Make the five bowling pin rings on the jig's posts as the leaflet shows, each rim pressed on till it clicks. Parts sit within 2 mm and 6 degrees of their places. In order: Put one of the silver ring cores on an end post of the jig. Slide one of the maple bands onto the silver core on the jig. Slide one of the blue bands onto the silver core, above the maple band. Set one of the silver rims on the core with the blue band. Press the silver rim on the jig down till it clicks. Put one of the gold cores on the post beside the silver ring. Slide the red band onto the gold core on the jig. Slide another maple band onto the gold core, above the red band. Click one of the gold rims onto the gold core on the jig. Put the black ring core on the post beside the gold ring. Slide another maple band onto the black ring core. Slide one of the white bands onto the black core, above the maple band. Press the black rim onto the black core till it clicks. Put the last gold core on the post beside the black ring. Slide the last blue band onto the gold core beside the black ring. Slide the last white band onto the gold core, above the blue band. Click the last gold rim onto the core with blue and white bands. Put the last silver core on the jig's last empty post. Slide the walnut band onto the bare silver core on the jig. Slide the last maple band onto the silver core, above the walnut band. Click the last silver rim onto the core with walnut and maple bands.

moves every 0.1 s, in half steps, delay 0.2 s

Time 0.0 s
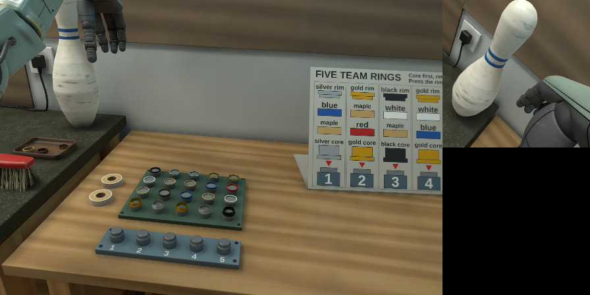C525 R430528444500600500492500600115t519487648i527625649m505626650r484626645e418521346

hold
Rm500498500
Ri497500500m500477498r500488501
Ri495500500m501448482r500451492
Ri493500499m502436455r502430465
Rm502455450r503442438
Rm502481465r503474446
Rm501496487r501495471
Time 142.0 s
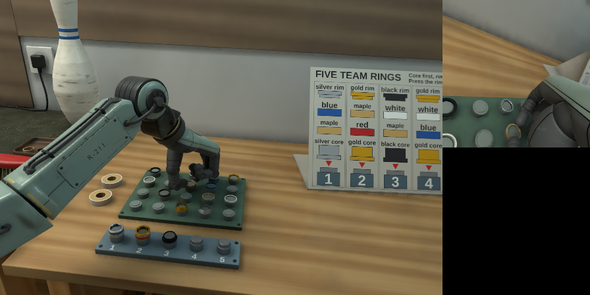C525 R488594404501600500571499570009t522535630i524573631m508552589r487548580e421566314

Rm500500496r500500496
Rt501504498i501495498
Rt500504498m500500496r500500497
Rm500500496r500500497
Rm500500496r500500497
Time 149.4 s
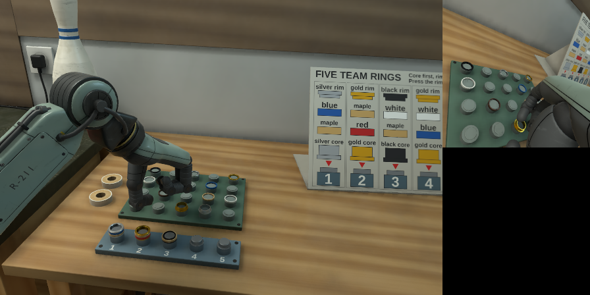C525 R474587381502600500572499570019t522530629i523583631m508553590r487549579e407571296

R471502569
R476504559
R481506550
R485508536
R490510523
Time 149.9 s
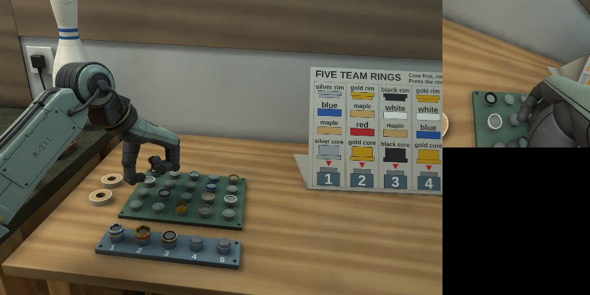C525 R466588402501600500572499570019t522530629i523583631m508553590r487549579e412568309

R495512513
R497512506
R498508502
hold
hold
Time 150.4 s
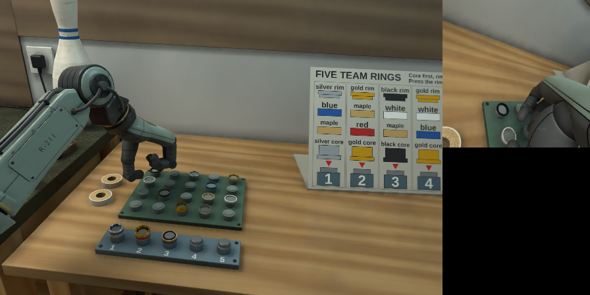C525 R464591407501600500572499570019t522530629i523583631m508553590r487549579e411568310

R500506498
R500512498
R500514498
R500512500
hold
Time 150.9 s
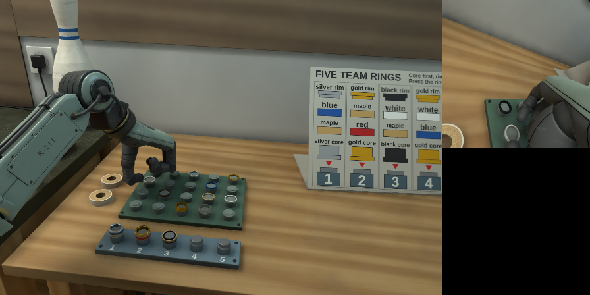C525 R464593407501600500572499570019t522530629i523583631m508553590r487549579e411568309

hold
hold
Rt500503500i500496500
Rt500505500i500494500
hold
Ri501494500
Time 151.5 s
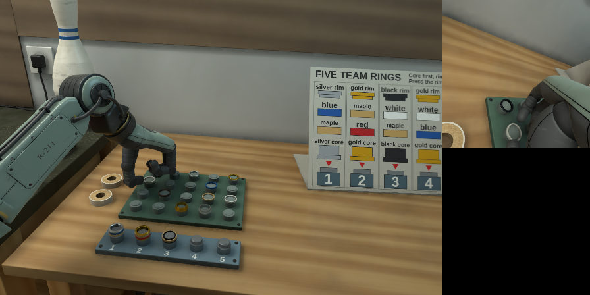C525 R464594407501600501571499570017t522531629i523581631m508553590r487549579e411569309

Ri501494500
Rt500502500i501494500
Rt500503500i501494500
Rt500500499i500498499
Rt500502498i500496497m500500498r500500498
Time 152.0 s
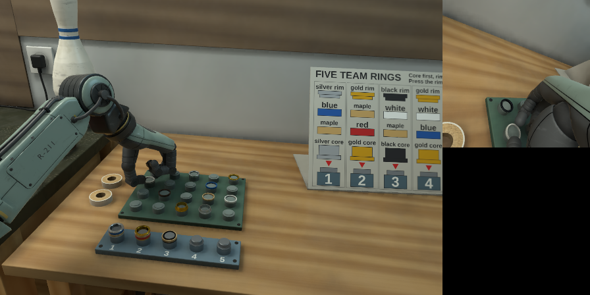C525 R464594407501600501572499570009t522535630i524573632m508553590r487549579e411569309

R500502498t500503498m500500496r500500496
Rt501504498i501495497
Rt500504498m500500496r500500497
Ri501494498m500500496r500500497
Rm500500496r500500497
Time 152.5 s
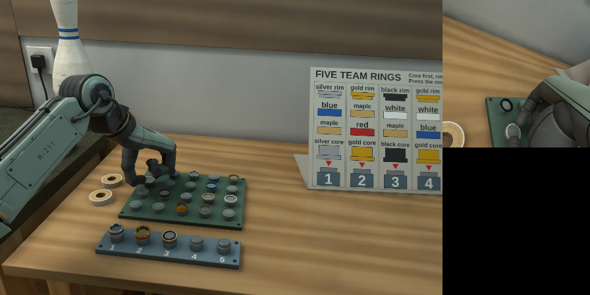C525 R464594406501600501572499570009t523535629i524574631m508553585r487549575e411569309

Rm500500496r500500497
R500494500m500500496r500501497
R502484498
R503476492
R507478485m500501499r500501499
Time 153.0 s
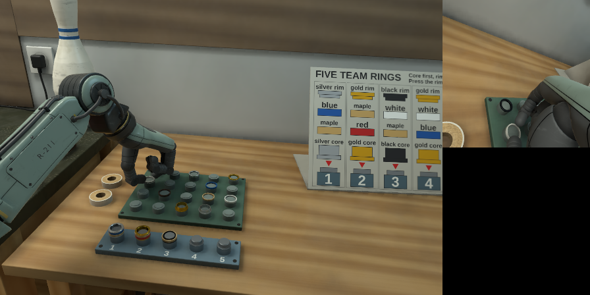C525 R464593406501600500572499570009t522535629i524574632m508553579r487549571e411569309

R510484475
R516486462
R523490449498500500500
R524494437
R527496431
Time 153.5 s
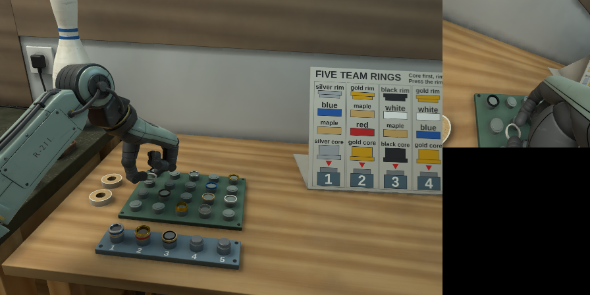C525 R468588398501600500571499570009t522535629i524573632m508554578r487551570e411569305

R531496425
R532498422
R532500420
R530502423
R529502427
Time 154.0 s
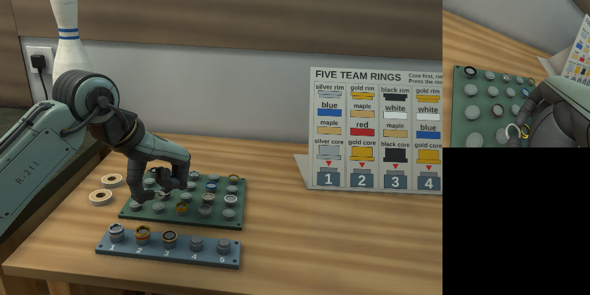C525 R475587379501600500571499570009t522535629i524573632m508554578r487551570e408571296

R526502435498500502500
R521502446
R516506458
R511510471
R508510481
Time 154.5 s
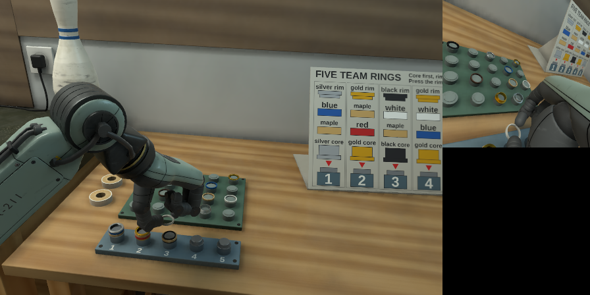C525 R482587361499600500571500570009t522535629i524573632m508554578r487551570e404571290

R505512489
R504510498
R502506500
hold
hold
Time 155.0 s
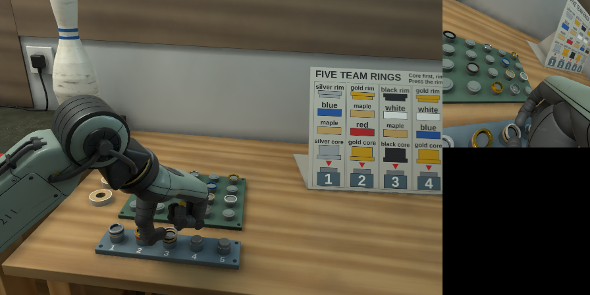C525 R484590357499600500571500570009t522535629i524573632m508554578r487551570e402571288

hold
hold
R498500500
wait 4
R500502498
R500504498
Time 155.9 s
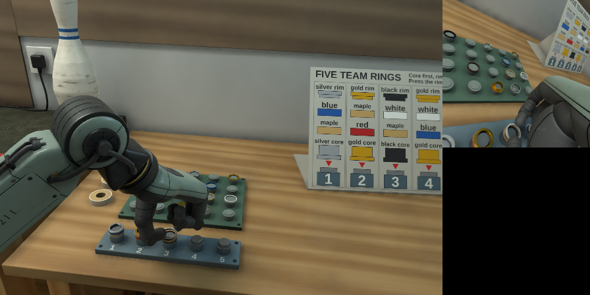C525 R483590357500600500571500570009t522535629i524573632m508554578r487551570e402571288

R500506500
hold
hold
Rt499502499i501495498
Rt500501500i501498499
Rt500499500i500501500
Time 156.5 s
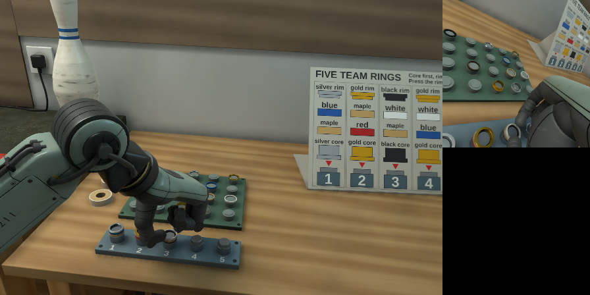C525 R483591357500600500571500570009t522535629i524573632m508554578r487551570e401571288

hold
Rt500499500i499502500
Rt500498500i499504500m500499502r500499502
Rt500495499i499507499m500499506r500498506
Rt500493501i499508499m500500507r500499507
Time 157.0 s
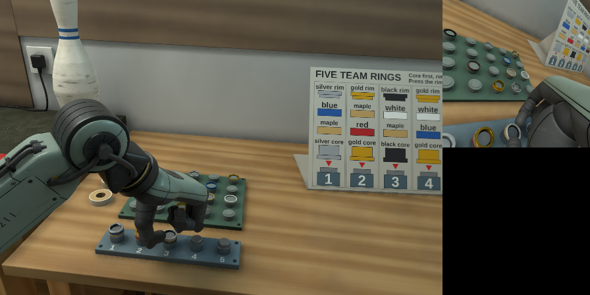C525 R483591357500600500571501570011t522534629i523575632m508554578r487551570e401571288

Rt500496500m500500507r500499506
Rt500499500i500502500m500500506r500500504
Rt500502499
hold
Rt500501500r500500501
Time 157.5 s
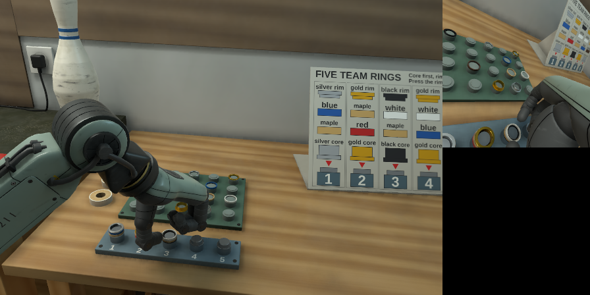C525 R483591357500600500571501570021t522528629i523583631m508553588r487549578e401571288

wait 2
R498492502
R498484504
R497484510
R494488521
R489490533
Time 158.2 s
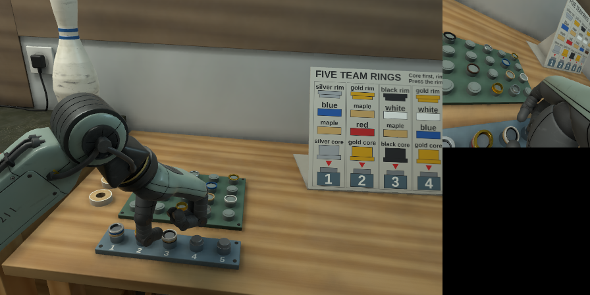C525 R483589358500600500571500570020t522529629i523583631m508553589r487549580e403571289

R486492542
R481496556
R479496568
R475496577
R474496583
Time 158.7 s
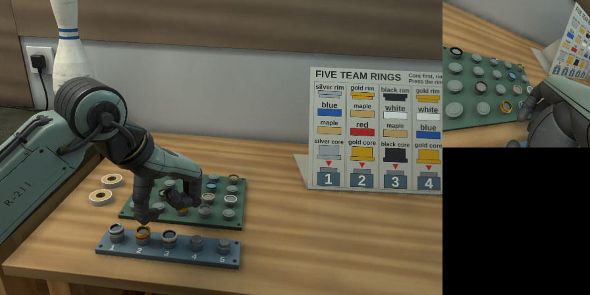C525 R479587372500600499571501570020t522529629i523583631m508553589r487549580e407571294

R473498591502500500500
R473500593
R473500589
R474500583
R475502577
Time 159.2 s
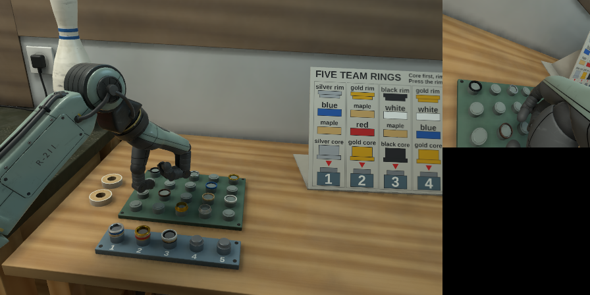C525 R472587396500600499572501570020t522529629i523583631m508553589r487549580e413569306

R477504569
R480506558
R485506550502500498500
R490506537
R492508525
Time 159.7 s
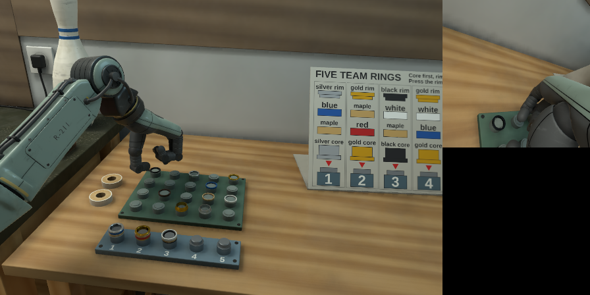C525 R466588414500600499572500570020t522529629i523583631m508553589r487549580e415566318

R495512513
R499514506
hold
R500502500
hold
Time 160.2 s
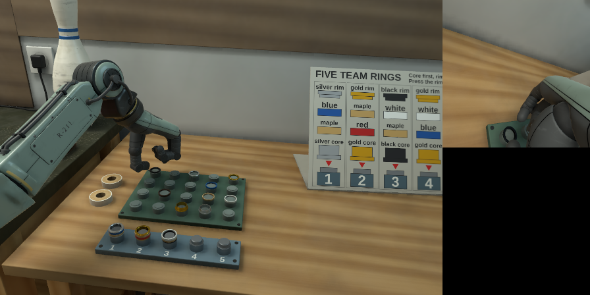C525 R465591418501600500572500570020t522529629i523583631m508553589r487549580e415565320

hold
R500506500
R498512500
R498514500
R500514500
hold
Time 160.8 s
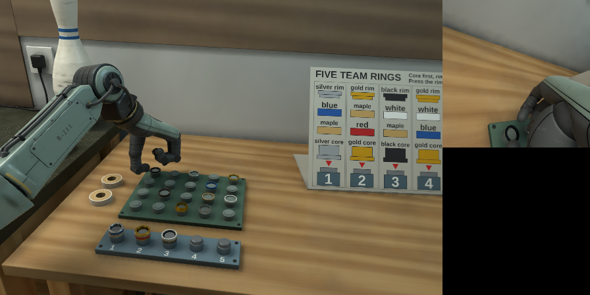C525 R465593418501600500572500570020t522529629i523583631m508553589r487549580e414565319

R500502500
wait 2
Rt500503500i500496500
Rt500505500i500495500
Ri500495500
Ri501495500
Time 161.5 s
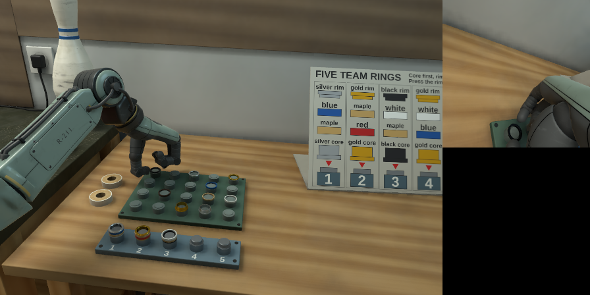C525 R465594418501600500572499570017t522531629i523581631m508553589r487549580e414566318

Rt500502500i501495500
Rt500502500i501495500
Rt500503500i500495500
Rt500499499i500499499
Rt500502498i500497498m500500498r500500498
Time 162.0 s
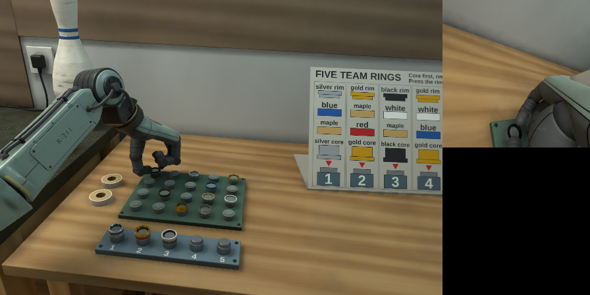C525 R465594418501600500572499570009t522535629i524574631m508553589r487549580e414566318

Ri501497498m500500496r500500496
Rt501504499i501496499
R500500500m500500496r500500496
Ri500495498m500500496r500500497
Rt500503498m500500496r500500497
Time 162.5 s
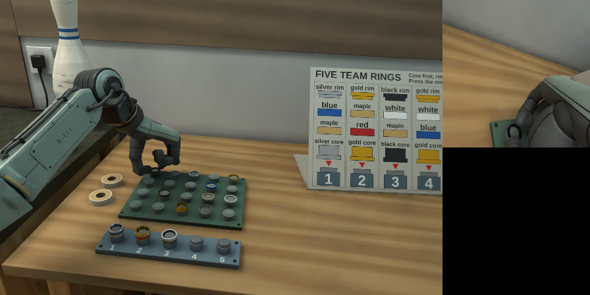C525 R465594418501600500572499570009t523535629i524574631m508553585r487549575e414566319

Rm500500496r500501497
R500498500
R500494500m500501497r500501498
R500492500r500501498
R500490500
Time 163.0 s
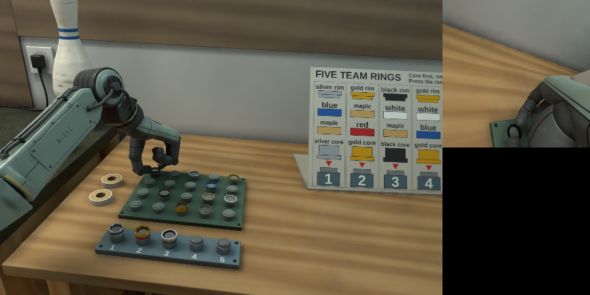C525 R465594418501600500572500570009t523535629i524574631m508553579r487550571e414566319

hold
R500496500
hold
R500500500
hold
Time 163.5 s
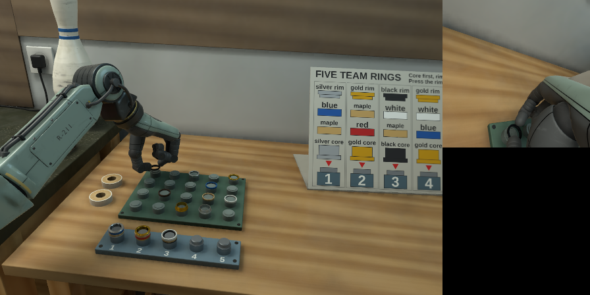C525 R465592418501600500572499570010t523535629i524574631m508554578r487551569e414565319

R500496498
R502488498
R503482492
R505482485
R506488475
R508490463500500502500
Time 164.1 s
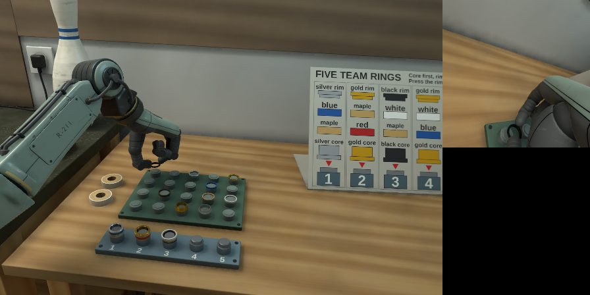C525 R466589416501600500572499570010t523535629i524574631m508554578r487551569e415565319

R515490450
R520490440
R525494427
R526498419500500502500
R528500413
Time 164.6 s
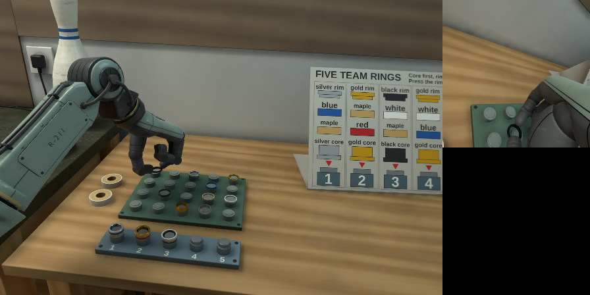C525 R470586402500600501572500570010t523535629i524574631m508554578r487551569e413568309

R527500411
R525500411500500500500
R524502413
R524504417500500502500
R523504423
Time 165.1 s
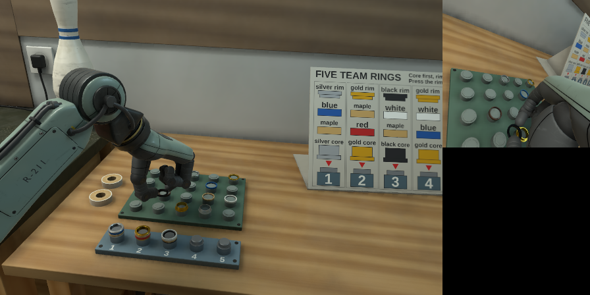C525 R476586380499600502571499570010t523535629i524574631m508554578r487551569e409570298

R519504432
R517506444
R514506458
R509506471500500500500
R506508481
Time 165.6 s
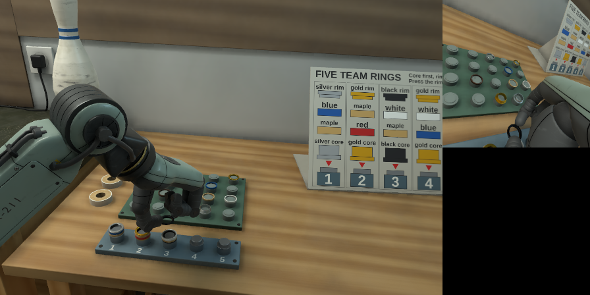C525 R482587361498600503571499570010t523535629i524574631m508554578r487551569e403571289

R503510490
R502510498t499503499i501495498
R500506500
hold
hold
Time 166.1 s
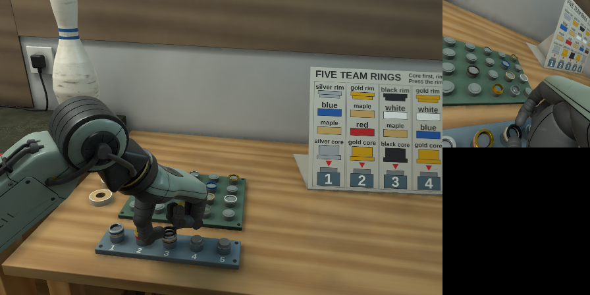C525 R483590357498600503571499570010t522535629i524574631m508554578r487551569e401571288

hold
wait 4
R502502502
hold
hold
R500502500
